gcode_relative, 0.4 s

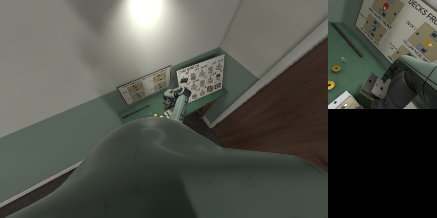R 587 -167 96, -1 1 -100, 84 54 0, 35, tips 20 19 149, 19 92 150, 8 54 76, -13 51 67. Camera 91 -14 965, 44 -10 -89, -22 -98 0

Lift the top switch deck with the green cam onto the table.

G91 G1 X31.8 Y9.9 Z-41.0 A-0.2 B0.3 C-11.0 S19.9
